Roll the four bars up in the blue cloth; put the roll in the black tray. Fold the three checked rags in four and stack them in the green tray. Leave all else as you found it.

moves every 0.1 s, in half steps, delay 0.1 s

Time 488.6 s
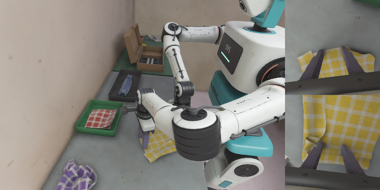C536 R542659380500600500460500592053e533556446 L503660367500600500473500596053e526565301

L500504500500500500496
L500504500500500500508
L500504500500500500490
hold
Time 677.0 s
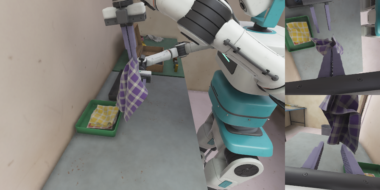C536 R492615398490517402401500510050e564595501 L491565387519598497597481484003e528520337

L500498500500514500500
L500500500500508500500
L500500500500504500500
L500500500
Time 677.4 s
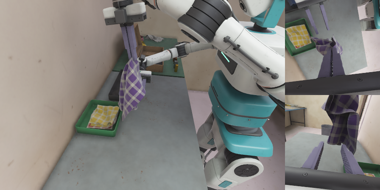C536 R492615398490517402401500510050e564595501 L491565387519598495594481473003e529519339

hold
L500500500
hold
hold
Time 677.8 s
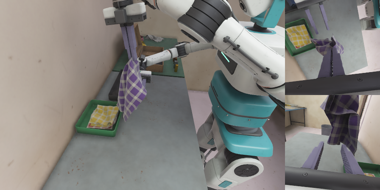C536 R492615398490517402401500510050e564595501 L490565387518598495594481473003e529519339

hold
hold
hold
hold
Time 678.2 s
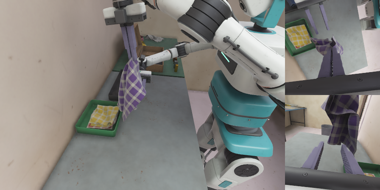C536 R492616398490517402401500510050e564595501 L491565387519598495594481473003e529519339

hold
hold
hold
hold
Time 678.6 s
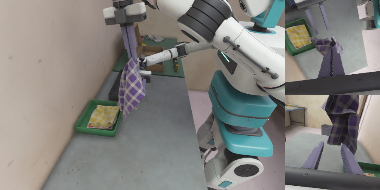C536 R492616398490517402401500510050e564595501 L491565387519598495594481473003e529519339

hold
hold
hold
R499502490
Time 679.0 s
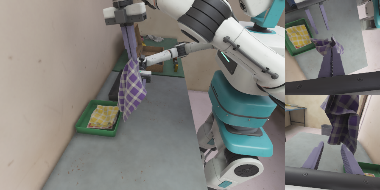C536 R492616398490517402401500510050e564595501 L491565387519598495594481473003e529519339

R498504478
R496506463
R495508453
R496508447
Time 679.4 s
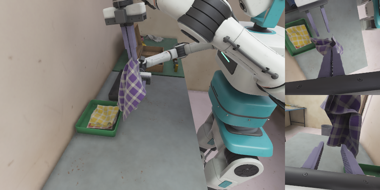C536 R492616393490517402401500510050e562596498 L491565387518598495594481473003e529519339

R496508449
R496506459e484500480
R497504472
hold
